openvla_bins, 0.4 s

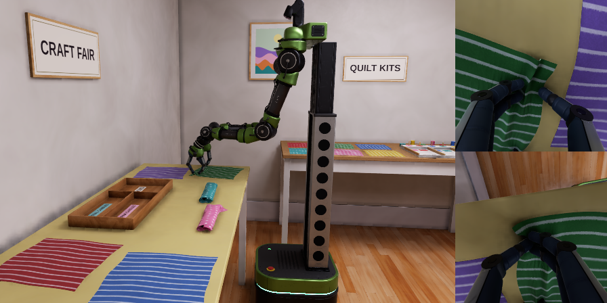R -145 83 2346, 2 98 18, 99 1 -16, 0, tips 0 -5 145, 12 4 147, -12 3 146. L -182 114 2181, -1 98 18, -99 -2 10, 23, tips 0 20 145, 12 -20 146, -12 -20 146. Base. Camera 1326, 1 -98 -18

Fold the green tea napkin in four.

128 128 128 128 128 128 1 128 128 128 128 128 128 128 128 128 128 128 128 128 128 128 21 128 124 128 128 131 128 128 131 128 128 128 128
